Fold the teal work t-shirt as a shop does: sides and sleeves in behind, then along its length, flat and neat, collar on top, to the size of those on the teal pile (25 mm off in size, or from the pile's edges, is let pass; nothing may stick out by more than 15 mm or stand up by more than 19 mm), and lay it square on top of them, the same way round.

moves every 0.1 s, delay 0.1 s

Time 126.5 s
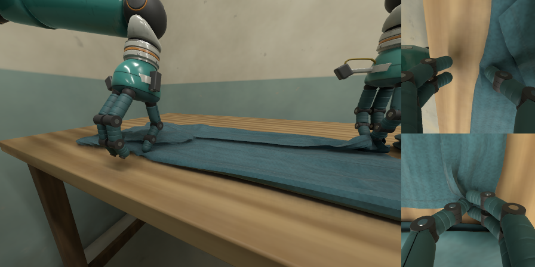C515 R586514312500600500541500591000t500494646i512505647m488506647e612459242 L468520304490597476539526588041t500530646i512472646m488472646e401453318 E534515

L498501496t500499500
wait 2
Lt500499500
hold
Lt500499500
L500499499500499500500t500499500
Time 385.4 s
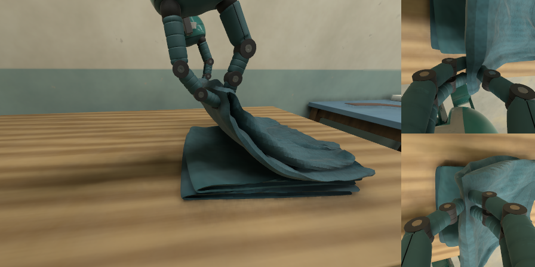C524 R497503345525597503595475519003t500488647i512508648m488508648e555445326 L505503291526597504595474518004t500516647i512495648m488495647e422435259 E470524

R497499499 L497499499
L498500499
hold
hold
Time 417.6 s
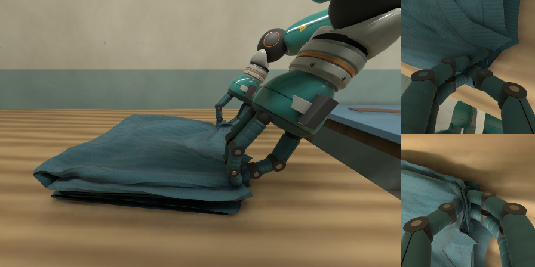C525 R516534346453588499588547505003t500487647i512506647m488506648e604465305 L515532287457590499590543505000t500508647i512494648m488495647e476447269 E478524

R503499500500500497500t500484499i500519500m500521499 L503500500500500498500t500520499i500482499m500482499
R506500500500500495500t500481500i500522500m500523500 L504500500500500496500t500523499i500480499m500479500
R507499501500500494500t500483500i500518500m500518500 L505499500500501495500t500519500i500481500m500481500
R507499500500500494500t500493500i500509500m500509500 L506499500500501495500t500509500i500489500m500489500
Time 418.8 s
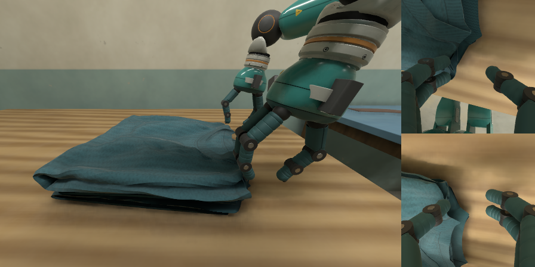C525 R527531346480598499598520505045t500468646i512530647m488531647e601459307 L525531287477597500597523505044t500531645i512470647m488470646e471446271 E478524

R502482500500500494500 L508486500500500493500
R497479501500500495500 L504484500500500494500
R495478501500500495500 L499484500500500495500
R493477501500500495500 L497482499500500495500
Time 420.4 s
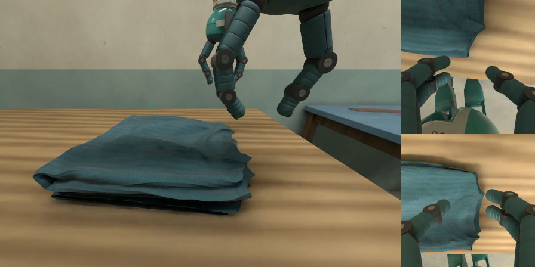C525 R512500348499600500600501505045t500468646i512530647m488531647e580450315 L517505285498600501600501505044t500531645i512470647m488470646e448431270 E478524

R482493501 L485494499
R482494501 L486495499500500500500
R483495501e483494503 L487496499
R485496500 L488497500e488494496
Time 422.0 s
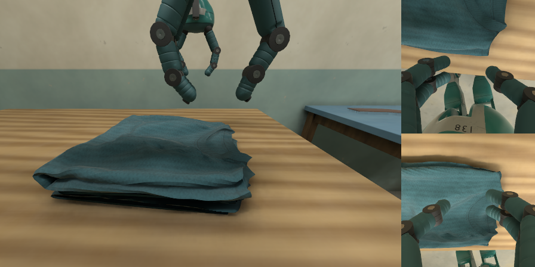C525 R496495349500600500600500505045t500468646i512530647m488531647e563447318 L504501285499600501600501505045t500532645i512470647m488469646e434427267 E478524

R487507507499500500500t500487500i500514500m500513500 L494507494501499499500t500513500i500487500m500487500
R486507508499499500500 L493507494i500490500
R485509509499499500500 L493508493501499500500
R485510509499499501500 L493509492501499500500
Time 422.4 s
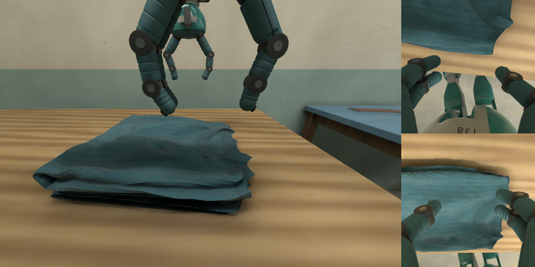C525 R490498352500600498600500506071t500456646i512543647m488543647e557449319 L502504282500600502600500506070t500544645i512457647m488457646e431428267 E478524

R485512509498499501500 L492510492502499500500
R484513509498499500500 L492511492
R484514509 L492513492501499500500
R485515509499499500500 L492514492502499500500
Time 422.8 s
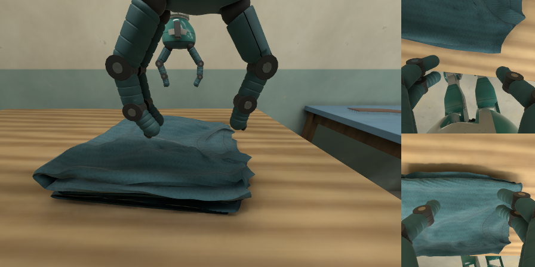C525 R484503355500600496600500508072t500455646i512544647m488544647e548452319 L499508279500600504600500507071t500545645i512456647m488456646e428429266 E478524

R486516509498499500500 L493514493502499500500
R486516508498499500500 L493514493502499500500
R488517507499499500500 L493515494
R490517506499499501500 L494515494501499500500
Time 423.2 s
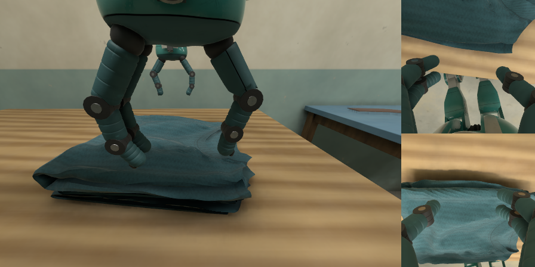C525 R477511359500600493600500509072t500455646i512544647m488544647e537456318 L495515275500600507600499509071t500545645i512456647m488456646e426430266 E478524

R492516505499499501500 L495514495502498500500
R493516505499499500500 L496513496
R494515504499499500500 L497512497
R495512503499499500500 L497511497501500500500e501502502
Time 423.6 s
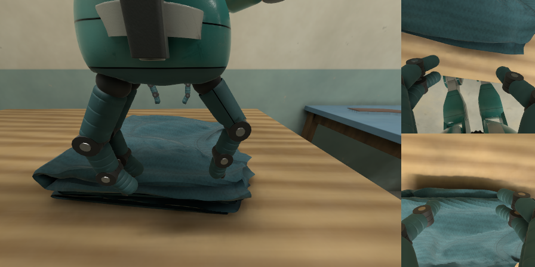C525 R473518361500600490599501511072t500455646i512544647m488544647e528460315 L493521274500600509599499511071t500545645i512456647m488456646e425433267 E478524

R498507502 L499506498
hold
hold
hold
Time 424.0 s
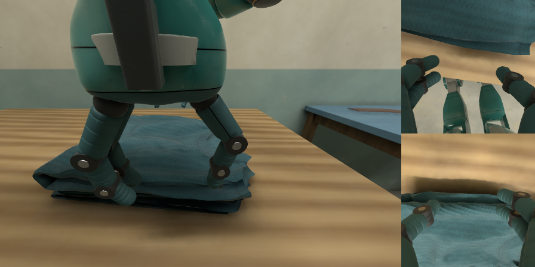C525 R472521362500599490599501511072t500455646i512544647m488544647e524462314 L493523273500599510599499511071t500545645i512456647m488456646e425433267 E478524

R500503500 L499503500
R499506500 L498506500501499500500
R499510500 L499510500
R499513501 L500512499500500500500
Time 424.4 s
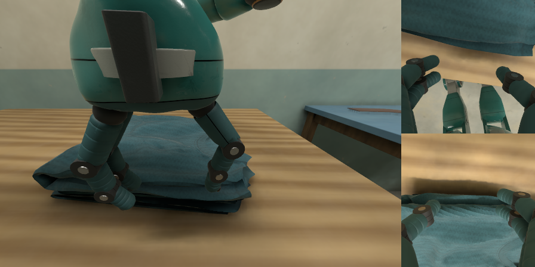C525 R472522362500599490599501511072t500455646i512544647m488544647e524463314 L492524273500599510599499512071t500545645i512456647m488456646e425434268 E478524

R499516501 L499513499
R499517500 L499514500
R499516500 L499513499
R499514501 L500512499
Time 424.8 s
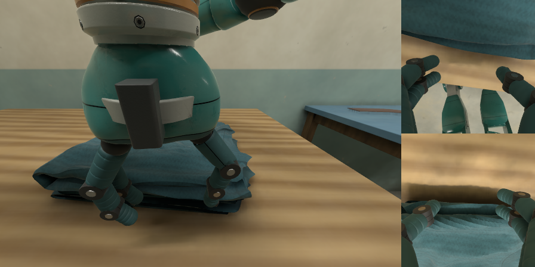C525 R472529362500599490599501511072t500455646i512544647m488544647e522466313 L492531273500599510599499512071t500545645i512456647m488456646e426438269 E478524

R499511500 L500510499
R500509500 L500507500
L500504500
hold
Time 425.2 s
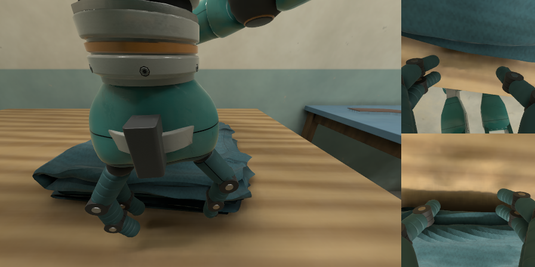C525 R472534362500599490599501511072t500455646i512544647m488544647e520469312 L492534272500599510599499512071t500545645i512456647m488456646e426441270 E478524

hold
hold
R499501499499500499500 L499499501
R499502498 L499499502
R499503497 L500500503
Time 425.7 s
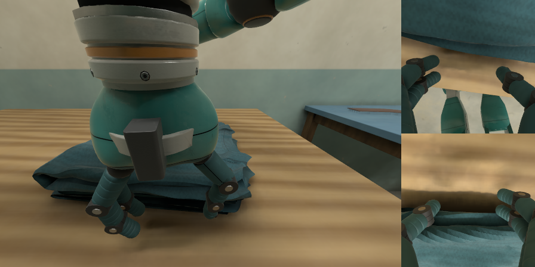C525 R472534362500599489599501511072t500455646i512544647m488544647e519470311 L492535273500599510599499512071t500545645i512456647m488456646e426441270 E478524

R501503498 L501500504
R501503497 L501500504
R500503496 L500500504
R500502495 L499500504
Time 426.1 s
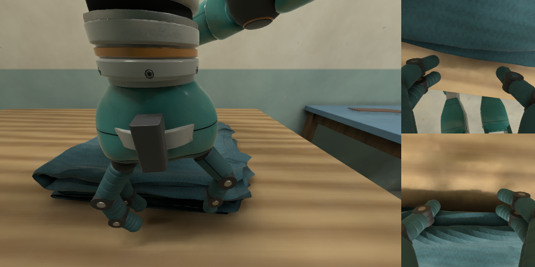C525 R472535361501599489599501511072t500455646i512544647m488544647e521470312 L492534274500599510599499512071t500545645i512456647m488456646e426441270 E478524

R500501495 L499499504
R500500495 L500499504500501500500
R500499495 L500499505e501495499
R500499495 L500498505e501495499
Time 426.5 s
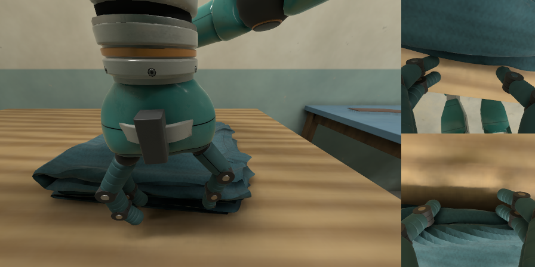C525 R472536359501599489599500511072t500455646i512544647m488544647e525470314 L492534276500599510599499511071t500545645i512456647m488456646e426442270 E478524

R500498494 L500498505
R501499494 L500499504
R500497495 L500497505
R500498495 L500498504
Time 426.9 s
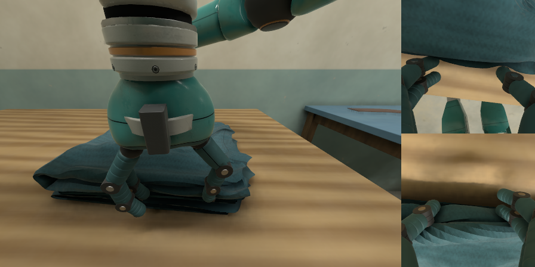C525 R472535357501599489599500511072t500455646i512544647m488544647e528470315 L492534278500599510599499511071t500545645i512456647m488456646e426441270 E478524

R500498496 L500498503
R500498496 L500498503
R500498496 L500499503
R500498497 L500499503
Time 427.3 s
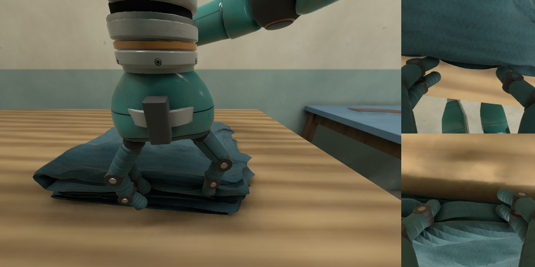C525 R472534355501599489599501511072t500455646i512544647m488544647e530469316 L492533280500599510599499511071t500545645i512456647m488456646e426440270 E478524

R500498498t500499500 L500499502
L500499502
hold
L500500500
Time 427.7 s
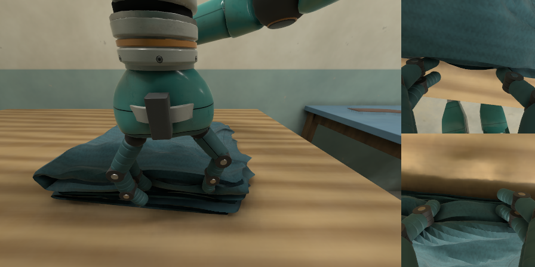C525 R472534354501599489599500511073t500455646i512544647m488544647e531469316 L492532280500599510599499511071t500545645i512456647m488456646e425440270 E478524

hold
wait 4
R500500503 L501500497
R500500506501500501500 L501500494501499500500
R500499508 L500500492
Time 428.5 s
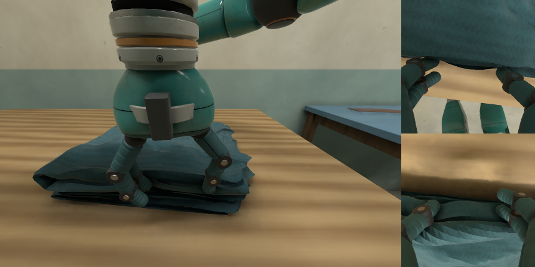C525 R472534355501599489599501511073t500454646i512544647m488544647e531469316 L492532280500599511599499511072t500545645i512456647m488456646e426440270 E478524

R500498510500500500500 L500499492
R500496509 L500497492
R500492507 L500495492499500500500
R501486506502501500500 L499490493
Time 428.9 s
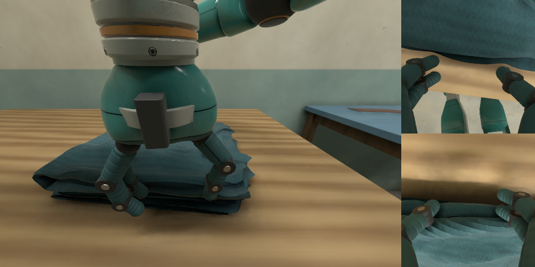C525 R472532358500599489599501511073t500454646i512544647m488544647e527469315 L492531276500599511599499512072t500545645i512456647m488456646e426439270 E478524

R501481505 L498485494499501500500
R503479502502501500500 L498483496498501500500
R503479499 L498483499498501500500
R504479497502501500500 L496482501498501500500
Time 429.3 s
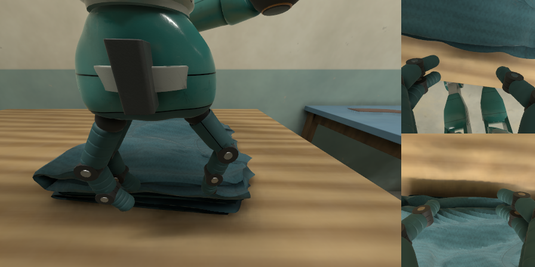C525 R473524360500600492600501510073t500454646i512544647m488544647e529464315 L491525274500600509599499511072t500545645i512456647m488456646e424436268 E478524

R505478496502501500500 L495482501498501500500
R506477494501501500500 L494482502498501500500
R506478493501501500500 L493482503498501500500
R506478493502501500500 L493481503498501501500
